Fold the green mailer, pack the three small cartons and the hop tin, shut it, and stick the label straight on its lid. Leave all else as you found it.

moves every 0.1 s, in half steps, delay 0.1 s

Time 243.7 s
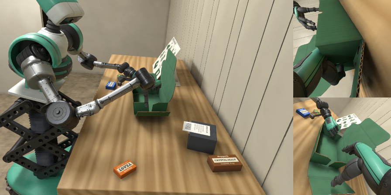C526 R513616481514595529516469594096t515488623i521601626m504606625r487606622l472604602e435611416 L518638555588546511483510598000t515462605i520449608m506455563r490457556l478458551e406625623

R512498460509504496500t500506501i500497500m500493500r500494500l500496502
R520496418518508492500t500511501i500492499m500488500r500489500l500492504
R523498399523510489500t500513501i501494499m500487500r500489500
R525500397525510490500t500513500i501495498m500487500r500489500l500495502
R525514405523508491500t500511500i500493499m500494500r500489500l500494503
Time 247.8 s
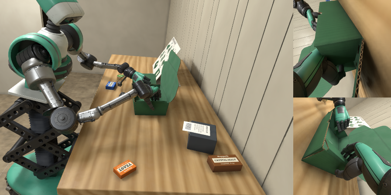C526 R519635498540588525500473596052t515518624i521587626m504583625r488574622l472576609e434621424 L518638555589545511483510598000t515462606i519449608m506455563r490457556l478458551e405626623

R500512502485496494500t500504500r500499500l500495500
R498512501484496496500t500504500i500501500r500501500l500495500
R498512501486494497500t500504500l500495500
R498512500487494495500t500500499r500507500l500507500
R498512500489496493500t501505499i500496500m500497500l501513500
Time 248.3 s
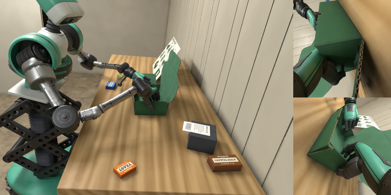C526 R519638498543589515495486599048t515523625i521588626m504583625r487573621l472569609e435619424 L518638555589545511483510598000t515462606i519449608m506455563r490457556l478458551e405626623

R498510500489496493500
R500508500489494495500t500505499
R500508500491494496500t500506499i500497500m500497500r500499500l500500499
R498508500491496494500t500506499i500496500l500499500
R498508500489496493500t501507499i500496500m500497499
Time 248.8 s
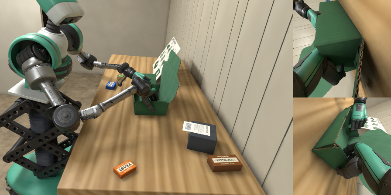C526 R519640497548587509490495599040t515527623i520585625m504579625r487579621l473581609e435619424 L518638555589545511483510598000t515462606i519449608m506455563r490457556l478458551e405626623

R498508500489494495500t502507499i501495500m501497499r500499500l500499500
R498508500491494496500t502508498i501495499m501496499r500498500l500498500
R498508500495496497500t502509498i500495500
R500506500497500497500t502510498i500495500m500497500r500498500l500498500
R500506500499500498500t502511497i500494500m500497500r500498500 Lt504484489
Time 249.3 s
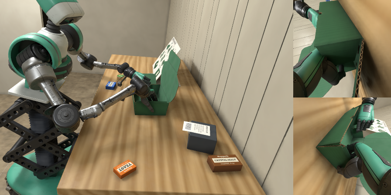C526 R519641497552585504486503599032t514531623i520580625m504576624r487577622l473579609e435618423 L518638555589545511483510598000t515462606i519449608m506455563r490457556l478458551e405626623

R500504500t503512497i500493499m500496500r500498500l500498500
R500504500500500498500t503513496i500493499m500496499r500498500l500498500
R500504500499500498500t504514496i500492499m500495499r500498500
R500504498499500498500t504515496i500492499r500497500
R500504498t504515495i500491499m500495499l500499500
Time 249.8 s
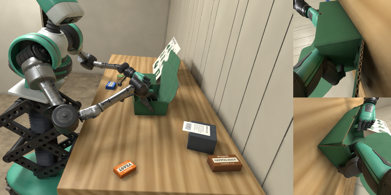C526 R519641496554584503486505599028t514534622i520578625m504574625r487574622l473576609e435618422 L518638555588545511483510598000t515462606i519449608m506455563r490457556l478458551e405626623

R500504498504500499500t504516495i500490499m500494499r500497500
R500502498508500500500t505516494i500489498m500493498l500499500
R500500498508500502500t505517494i500489498m500492498l500499500
R500500498508500502500t505518494i500489498l500499500
R500498498510500502500t505518493i500489498m500492498r500501500
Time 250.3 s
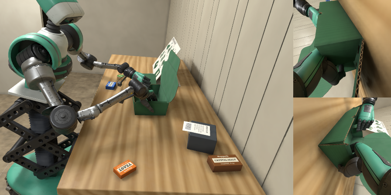C526 R519641495554584507486501599023t514536622i521576625m504573625r487570621l473575609e433619422 L518638555588545511483510598000t515462606i519449608m506455563r490457556l478458551e405626623

R501498496510500502500t505519493i499488498m500491498r500499500l500499500
R500498498508500500500t505520492i499487498m500491497r500498500
R500498498508500500500t505521492i499487498m500490497r500497499l500499500
R501496496510500502500t505521491i500486497l500498500
R503496497510500502500m500489497r500497499
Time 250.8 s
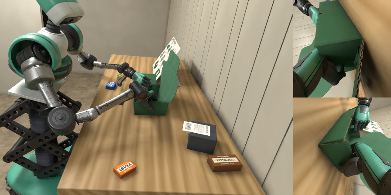C526 R518641495553584514486493599020t515538622i521574625m504572625r487569621l472573609e431620421 L517638555588545511483510598000t515462606i519449608m506455563r490457556l478458551e405626623

Rt505521491
Rl500499500
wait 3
Ri499487497m500488496r501496499
hold
hold
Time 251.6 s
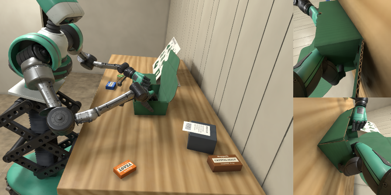C526 R519641495553584516486490598018t515539622i521573625m504571625r488569621l472571609e431620421 L517638555588545511483510598000t515462606i519449608m506455563r490457556l478458551e405626623

R500498498504502501500
R500498498506502500500
R500498498508500500500e495498495
R502496500508500502500
R502496500506502501500
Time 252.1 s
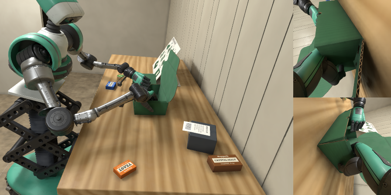C526 R519640495552583520486486598018t515539622i521573625m504571625r488569621l472571609e430620420 L517638555589545511483510598000t515462606i519449608m506455563r490457556l478458551e405626623

R502498500506502500500
hold
hold
R500498498504500501500
R500496498508500502500t504520492
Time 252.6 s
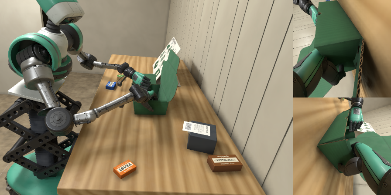C526 R519640495552582522486483597018t515539622i521572625m504571625r488570621l472571609e430620420 L517638555589545511483510598000t515462606i519449608m506455563r490457556l478458551e405626623

R500496498508502502500
R502496499508502502500
R502496499508500500500
R502498499508500500500
R500498498
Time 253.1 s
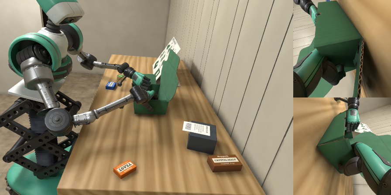C526 R519639495551582527486477596017t515539622i521572625m504571625r488571622l472571609e429621420 L517638555589545511483510598000t515462606i519449608m506455563r490457556l478458551e405626623

Rt505519492i500490498m501488495
hold
hold
R501506513482500506500t502510497i499495499m500494498r500497499
R503510521464498512500t499500500i499500500m499500500r499500500
R501510523466498520500t499500499i500501500m500502500r500502500l500501500 Lt503484489
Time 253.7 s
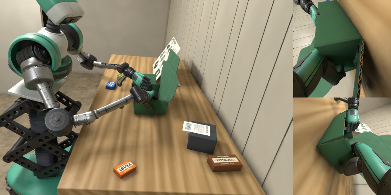C526 R519640495549585520486485598019t516537623i521572625m504570625r488569621l472571609e434618422 L517638555589545511483510598000t515462606i519449608m506455563r490457556l478458551e405626623

R498512518475500527500t499501499i500502500m500503501r500504501l500502500
R496516516480500532500i500502500m500503500r501504500l500503500
R497516514482498531500t502504499i500503500m500503500r500504500l500504500
R495512511489498520500t503505498m500503500r500501500l500502500
Rt504507498i501502500r500499500
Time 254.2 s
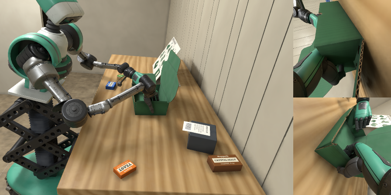C526 R518642498528596501486503599032t512528624i521576625m504575625r488574621l472575609e444613430 L517638555588545511483510598000t515462606i519449608m506455563r490457556l478458551e405626623

Rt504510497
R497506505t505511497
Rt504501500i500501500m500497500r499498500l500497500
R497506505t503504499i500497500m500498499r499499500l500499500
R497506503t503516496i499491499m500496499
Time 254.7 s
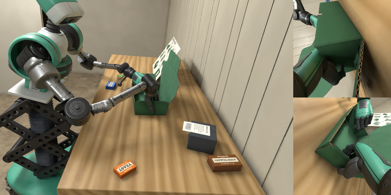C526 R518643498527596500486503599035t514527624i521578625m504575625r487572621l472574609e444613430 L517638555588545511483510598000t515462606i519449608m506455563r490457556l478458551e405626623

R498506500t504528490i499485498m500494498
R498504500t504530489i499486498m500494499
R498502501i500487498m500493499r500498500l500498500
R498500501i500487497m500493498l500497500
Ri500486497m500492498r500497500
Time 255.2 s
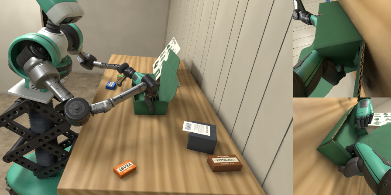C526 R518643496527596500486504599019t514537622i521571625m504570624r487571621l472572609e444613429 L517638555589545511483510598000t515462605i519448608m506455563r490457556l478458551e405626623

R498500501504500501500t503522492l500498500
R498500500r500498500
R498500500504498501500t503522491i499486496m501492498r500498500l500498500
R500500500504498501500t503522491i499485496m501491497r500497500l500498500
R500500498504500501500r501496499
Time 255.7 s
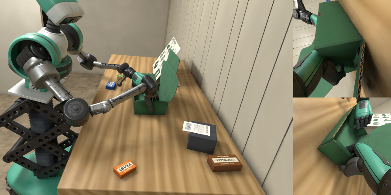C526 R518643496526596503486501599017t513538622i521570625m504569625r487569622l472570609e444614429 L517638555589545511483510598000t515462605i519448608m506455563r490457556l478458551e405626623

R500498498504500501500m500491497r501495499
R500498498504500501500
R500500498
hold
hold
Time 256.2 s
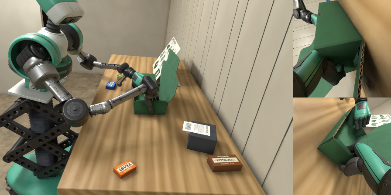C526 R518643496526596505486499599015t513540622i521570625m504569625r488568622l472569609e443614428 L517638555589545511483510598000t515462605i519448608m506455563r490457556l478458551e405626623

hold
Rt503519492m500491497r500495498
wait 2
R502500499508500502500
R503500497512500503500
R501500494514500501500
R501500494514500501500t502519492i500485495m501490496l501499500
R501500494516500502500
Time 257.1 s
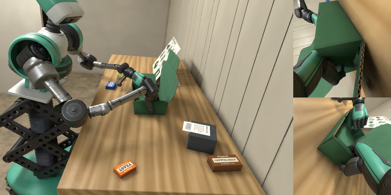C526 R518643495525596513485491599014t513540622i521569625m504569625r487568621l472569609e441615428 L517638555589545511483510598000t515462605i519448608m506455563r490457556l478458551e405626623

R503500497516500502500
Rt502517493i499485496m500489496l500499500
R502498499
Lt502484489
hold
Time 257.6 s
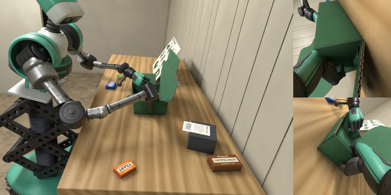C526 R518643495523595520485483597013t513541622i522568625m504568625r487568622l473568609e440617428 L517638555589545511483510598000t515462605i519448608m506455563r490457556l478458551e405626623

hold
R502500500491500512500t501511496i499490497m500493497r500495499l501498500
R501502502482500522500t500506499i499492498m500494498r500496499
R503502503477500525500t500504499i500494498l500499500
R501504502475498527500t500504499i500495499r500498499
R500508500474498529500t501504499i500496499m500496498
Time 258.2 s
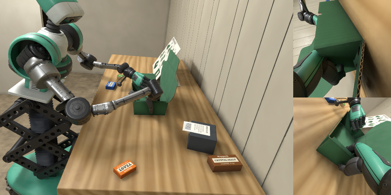C526 R517643495511599510486492599015t513539623i521568625m504568625r487567621l473567609e446613432 L517638555589545511483510598000t515462605i519448608m506455563r490457556l478458551e405626623

R500508500477500527500t501504499i500497499r501500500
R498508500485500517500t501503499i500498499m500498499
Rm500498500
R499508498498500501500
Rt501503499i500499500r499500500
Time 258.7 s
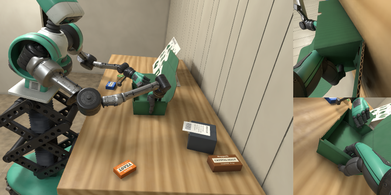C526 R517643495494600495486504599016t513537623i521568624m504567623r488567621l473567609e453607439 L517638555589545511483510598000t515462605i519449608m506455563r490457556l478458551e405626623

Rt501505499i500497500
Rt502515495i500492499m500494499r500499500
Rt503523490i499487497m500492498r500497499
Rr500497500
Rt503522490i500487496m501492497r500498500l500498500
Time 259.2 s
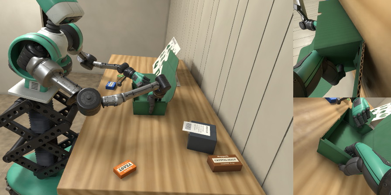C526 R517643495494600494486505599010t513541622i521566624m504565624r487566621l473567609e453607439 L517638555588545511483510598000t515462605i519449608m506455563r490457556l478458551e405626623

R500506500506498501500t503521491i500488496r500498500
R500504498512498503500r500497499
R500504498514500503500m500492498
R500504500514500501500
R500504500514500501500
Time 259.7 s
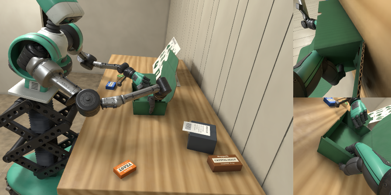C526 R517643494493600502486497599008t513542622i521565624m504565624r487565621l473565609e452608439 L517638555588545511483510598000t515462605i519449608m506455563r490457556l478458551e405626623

R500504498514500501500
R500504498514500503500
R500504498514500503500t502518492i499487496
R500502500
R500502502504500501500
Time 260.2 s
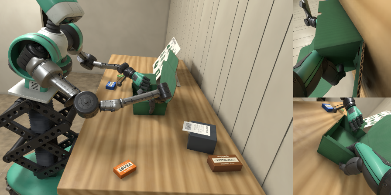C526 R517644494491599514486485598008t513543622i521565625m504565624r487565621l473565609e451610438 L517638555588545511483510598000t515462605i519449608m506455563r490457556l478458551e405626623

R500502502
hold
hold
R500502502501502480500
R500502502500502457500
R498502501498502448500
